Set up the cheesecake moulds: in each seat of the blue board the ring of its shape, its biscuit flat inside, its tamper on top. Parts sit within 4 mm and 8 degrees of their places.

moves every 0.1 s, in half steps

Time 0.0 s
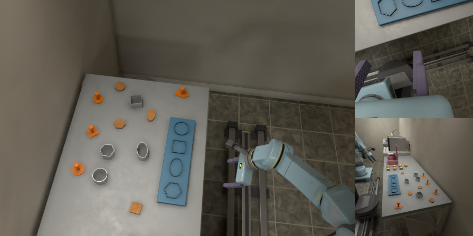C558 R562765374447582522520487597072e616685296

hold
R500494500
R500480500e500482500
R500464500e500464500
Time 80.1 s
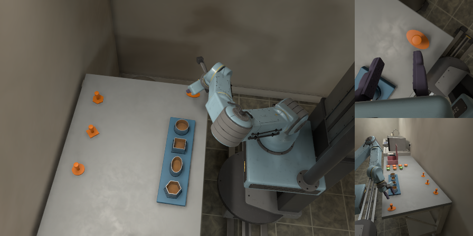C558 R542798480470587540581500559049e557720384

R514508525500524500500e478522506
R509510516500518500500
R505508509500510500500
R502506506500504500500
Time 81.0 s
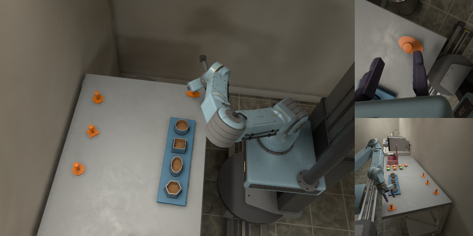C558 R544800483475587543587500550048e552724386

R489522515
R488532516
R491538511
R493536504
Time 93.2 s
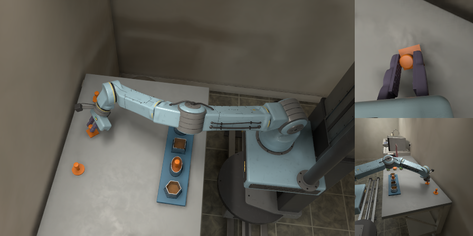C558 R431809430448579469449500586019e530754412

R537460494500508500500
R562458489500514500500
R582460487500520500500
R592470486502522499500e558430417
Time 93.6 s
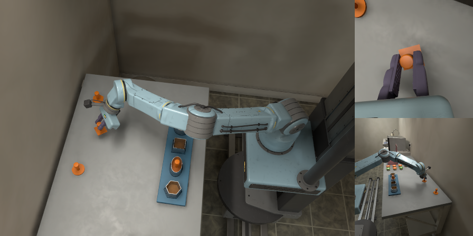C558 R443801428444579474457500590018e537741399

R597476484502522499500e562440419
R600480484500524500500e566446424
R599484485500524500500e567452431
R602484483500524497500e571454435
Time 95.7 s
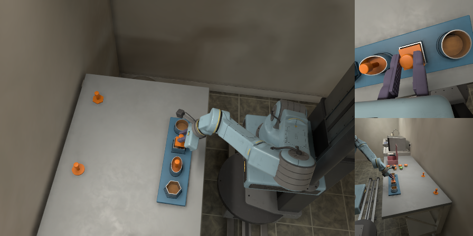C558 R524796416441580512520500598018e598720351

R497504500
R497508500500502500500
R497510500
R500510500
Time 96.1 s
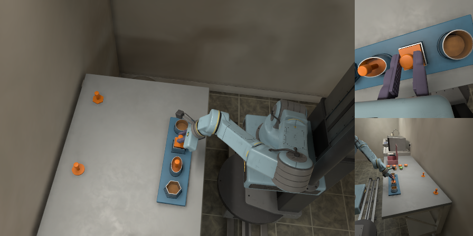C558 R523798416441580513521500598018e597721351

R500510500
R500510500
R500510500
R500510500
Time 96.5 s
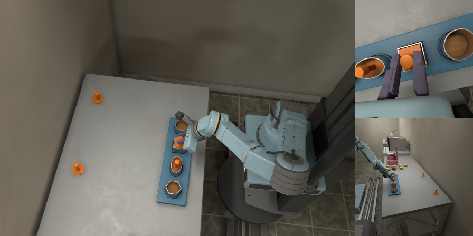C558 R523800416441580513521500598018e596724350

R501510502
R501510502
R500510500
R499510498
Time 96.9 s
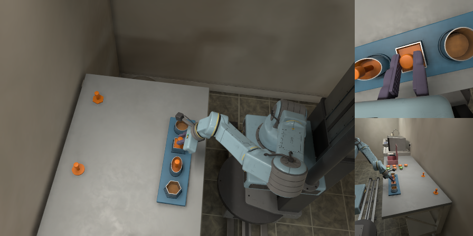C558 R523803416441580513521500598018e595726349

R500510500
R500510500
hold
hold
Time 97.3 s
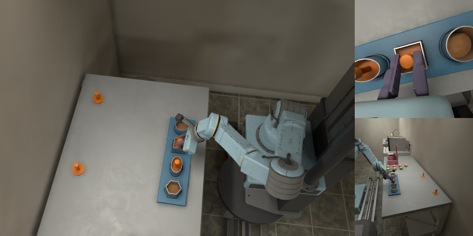C558 R523804416441580513521500598018e594728348

hold
R500500500500500500515
hold
hold
hold
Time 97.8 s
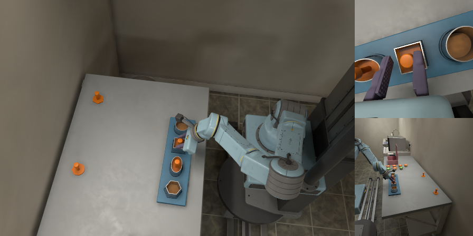C558 R523804416441580513521500598033e594728348

hold
hold
R501484502500500500512
R497468508
R469464525
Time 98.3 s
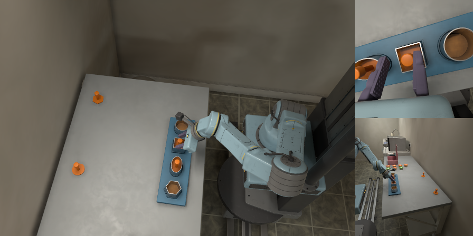C558 R523801417441580513521500598044e595724350

R438472544
R418482555
R414490559
R409494561
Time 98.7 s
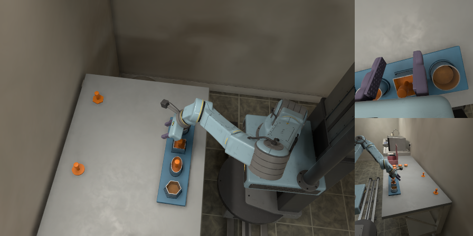C558 R507796427441580513521500598045e579721361

R408496562e414518554
R408498562e417524557
R409500561e424524559
R409498561e426526562
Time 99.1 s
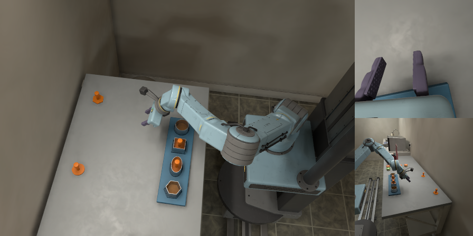C558 R486796441441580513521500598045e561725373

R408500562500498500500e429532565
R409502561e433536566
R409504561e437538568
R409504561e440542571
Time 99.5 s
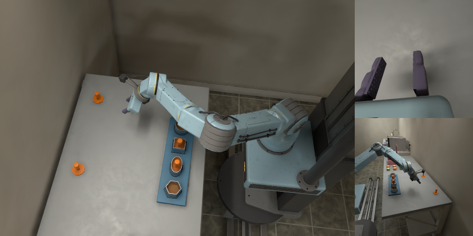C558 R469796453441580513521500598045e546733388

R409506561e444546576
R410508558500498503500e447552579
R413508555
R426510549
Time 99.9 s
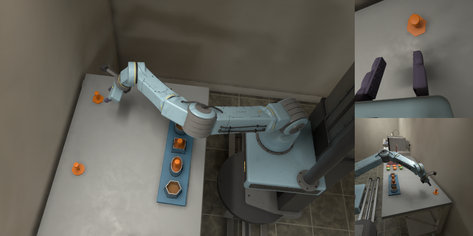C558 R447797467441579512520500598045e534744405

R439512540
R459514526
R476512513
R487508503
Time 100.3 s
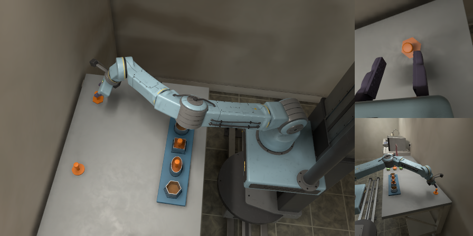C558 R437800474440579512520500598045e530751416

hold
hold
hold
hold
R492508499500500500489
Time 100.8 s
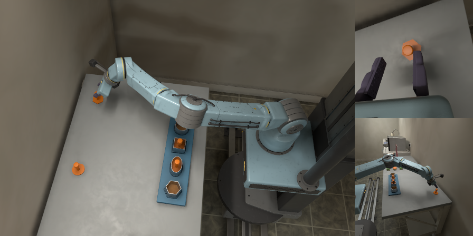C558 R436800474440579512520500598045e530751417

R482520500
R483532502
R487536501
R493532498
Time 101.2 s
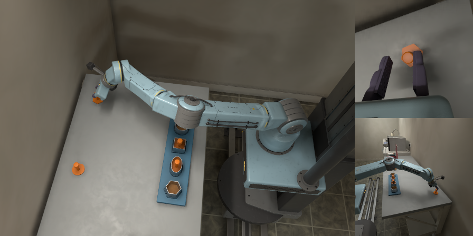C558 R433806474440579512520500598034e528756419

R497528497
R500518497
R500512500
R500506500
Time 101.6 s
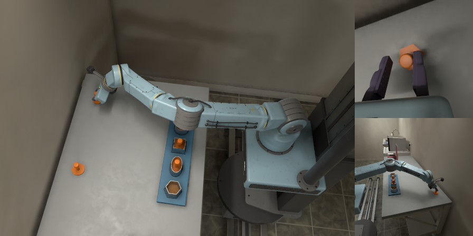C558 R432810474440579512520500598034e528759419

hold
hold
R500500500500500500479
hold
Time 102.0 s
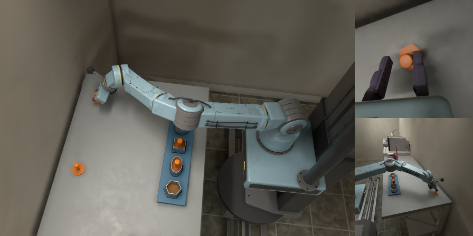C558 R432811474440579512520500598034e528759419

hold
hold
hold
hold
R502492499
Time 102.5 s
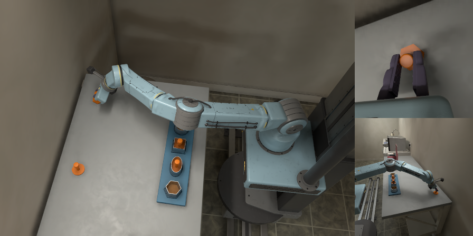C558 R432811474440579512520500598019e528759419

R506478495500498500490e502492490
R517466477e509474468
R536462453500496500500e521452439
R553462433500492500500e531442420
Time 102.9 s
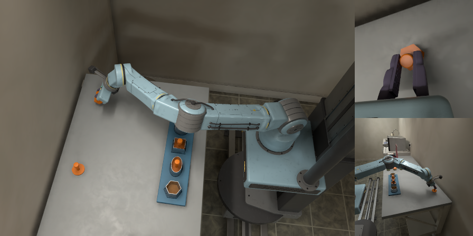C558 R437804468439579511518500598018e530753412

R562470425502492499500
R563476421502492499500
R564482418499492498500
R564486418499492498500
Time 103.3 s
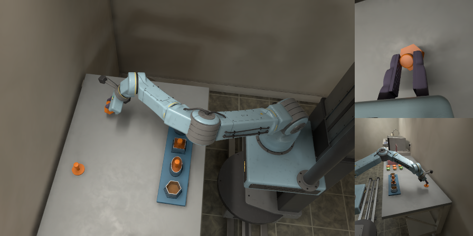C558 R451799451439579507511500599018e540740394

R564486418502492499500
R566486418502490499500e559462430
R566488418499490498500
R565490416499492498500
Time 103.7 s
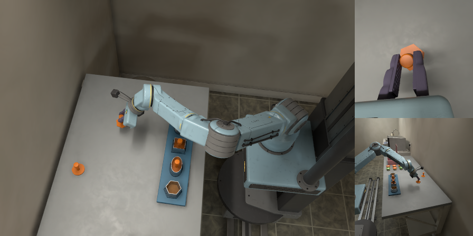C558 R465796433439579503504500600018e553731379

R565490416500492500500
R565490416500492500500
R565492416500492500500e572476445
R564494418500490500500e574480448
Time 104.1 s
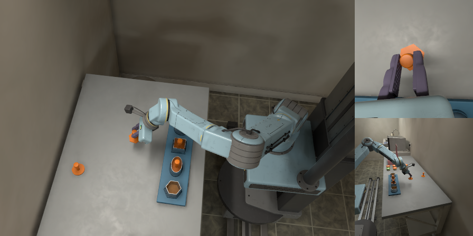C558 R478794418439579499499500600018e568724367

R565496416500490500500e578482453
R564496418500492500500e579482457
R564496418502492499500e582484460
R565496416499490498500e585488463
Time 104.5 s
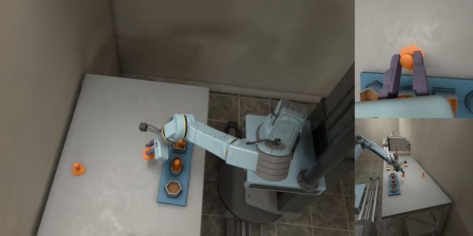C558 R494793397439579495491500600018e586720357

R565498416499490498500e584492466
R562500419500492500500e586492470
R563502421500492500500e585496473
R556504427500492500500
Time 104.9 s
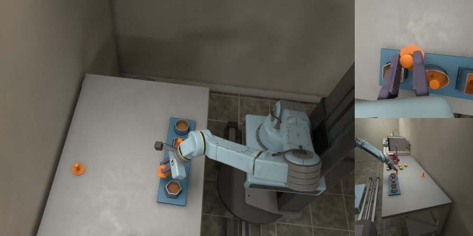C558 R509793380440579490484500599018e605719350

R547506438500494500500
R533510458500496500500
R518516479
R506514492500498500500
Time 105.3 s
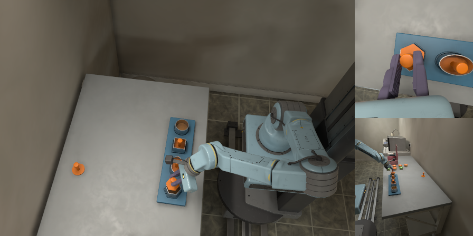C558 R516795370440579488481500598018e615720347

R500508497
hold
R500500500
hold
R502502499
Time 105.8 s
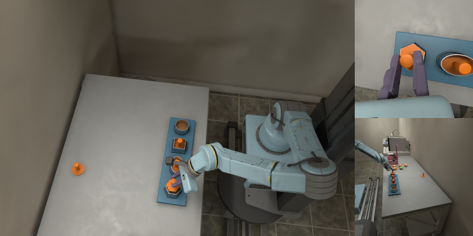C558 R517796370440579488480500598018e615721347

R502506499
R503508497
R503508497
R503508497
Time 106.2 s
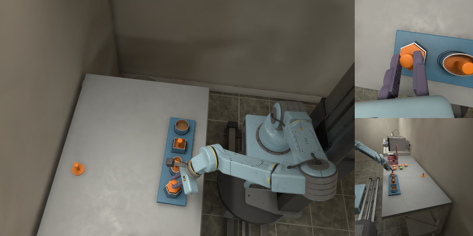C558 R517798369440579488480500598018e615722346

R502510499
R500510500
R500510503
R500510503
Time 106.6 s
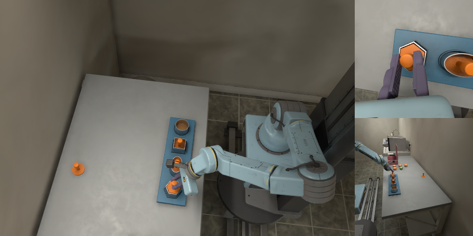C558 R517800369440579488480500598018e614724345

R500510500
R500510500
R500510500
R500510500
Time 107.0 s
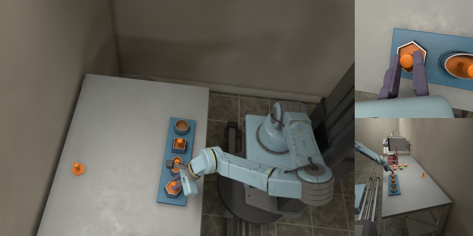C558 R517802369440579488480500598018e614726344

R502510499
R502510499
R500510500
R500508500
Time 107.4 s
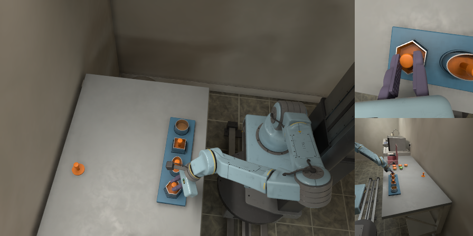C558 R517804369440579488480500598018e613728343

R500504500
hold
hold
R500502500500500500515
hold
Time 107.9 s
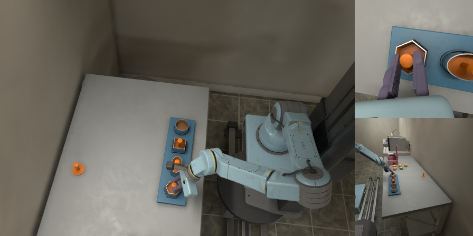C558 R517805369440579488480500598022e613728342

hold
hold
hold
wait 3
R498482501500500500512
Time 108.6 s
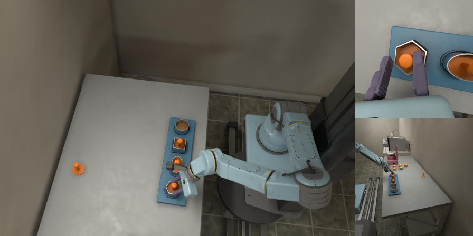C558 R517805369440579488480500598033e613728342

R492466507
R462462512
R428470518e439486521
R403480523e415502521
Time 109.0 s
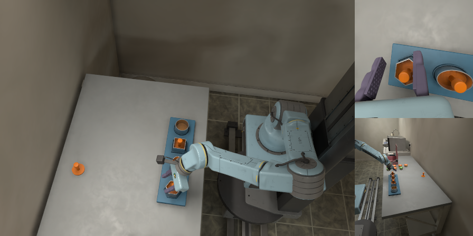C558 R509798371440579488480500598045e607723347

R396488524500498500500e406512524
R391494524e403518526
R389496525e405524528
R394498524e407530531
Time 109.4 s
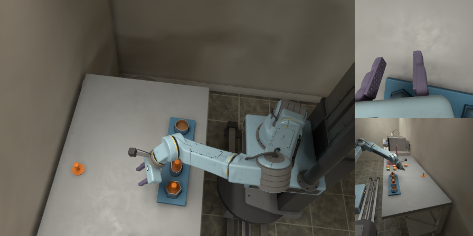C558 R482796377440579488480500598045e586727352

R394498524e411534535
R392500525e412538540
R391502524500498503500e412542545
R392504523e413548549
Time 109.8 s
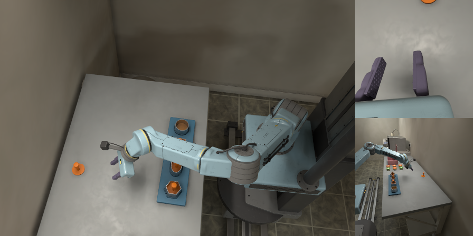C558 R459796382440579487479500598045e566735361

R391504524e414554557
R391506524500498500500e413560565
R397508521
R410510518
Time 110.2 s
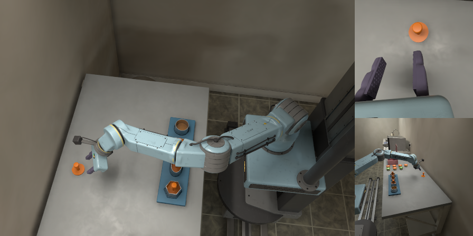C558 R436797388440579487479499598045e547748375

R428512515
R450514509498498501500
R470514505
R487506501
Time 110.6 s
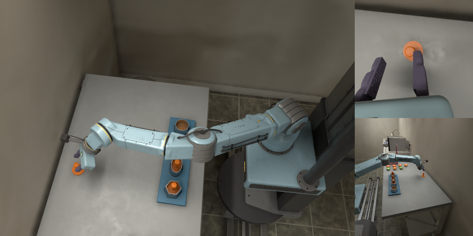C558 R426799390440579487478500598045e538756387

R496502498
hold
hold
R494512500500500500489
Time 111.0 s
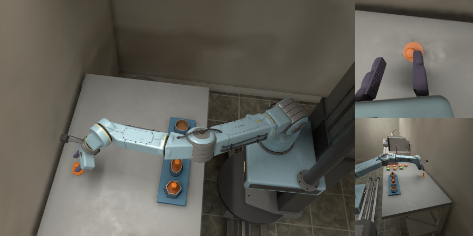C558 R426799389440579486478500598045e537757387

R489524499
R487536498
R493538498
R497534497
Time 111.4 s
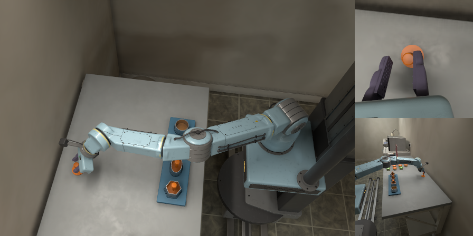C558 R424806389440579487478500598034e535762390

R500528497
R500518497
R500510497
R500506500
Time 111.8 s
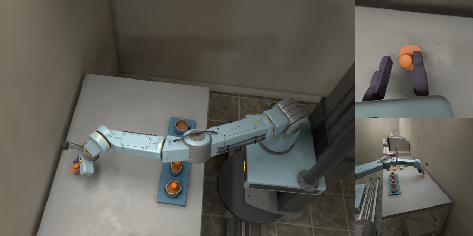C558 R423811389440579487478500598034e535764389

hold
hold
hold
R500498500500500500479
hold
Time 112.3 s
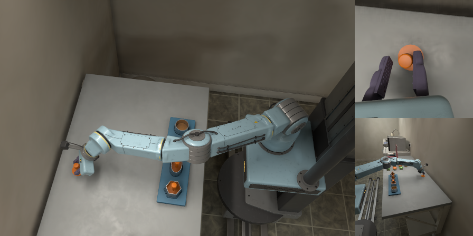C558 R423811389440579486478500598032e535764389

R500500500
hold
hold
hold
R501492502
